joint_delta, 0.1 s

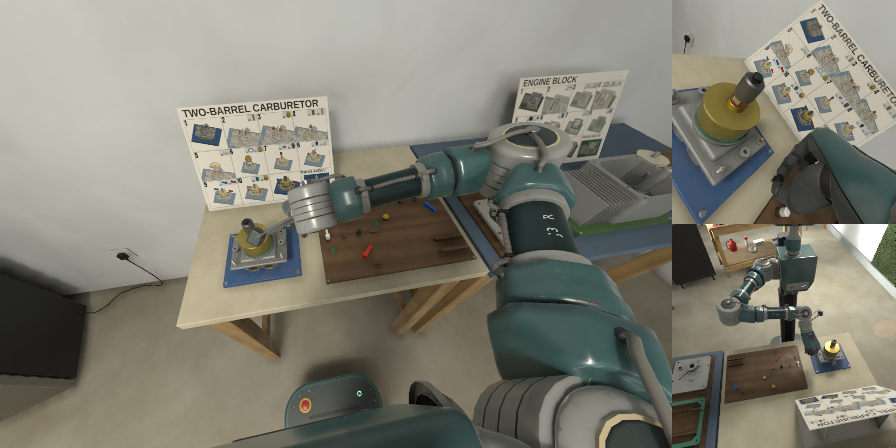R joints 91 33 -101 124 45 -76 78, 476 12 86, 6 -8 -99, 94 34 3, 1, tips 15 36 124, 16 57 125, 7 45 63, -10 43 56, -22 42 51. Torso joints 681. Base. Head -10 52. Camera 128 -16 547, 60 -11 -79, -17 -98 0

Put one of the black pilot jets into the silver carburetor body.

R498416517473510435570499t501510496i502490496m500500500r500500500l500500500 B500500500
